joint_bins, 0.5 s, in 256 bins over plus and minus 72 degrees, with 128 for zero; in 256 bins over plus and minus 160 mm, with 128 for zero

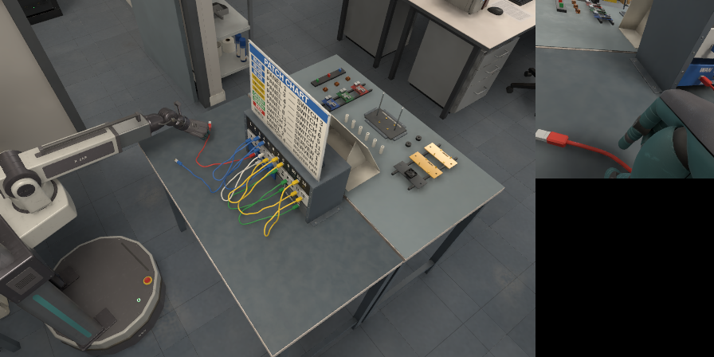R joints 8 81 114 -18 -42 62, 768 -119 52, 31 23 -92, 59 -81 -1, 9, tips 15 27 122, 15 67 123, 6 36 87, -9 31 78, -18 32 71. Torso joints 704. Base. Camera 28 -1194 1400, 44 40 -80, 67 -74 0

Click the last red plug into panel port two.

130 124 114 148 150 123 25 128 128 128 128 128 128 128 128 128 128 128 128 128 128 128 128 128 128 128
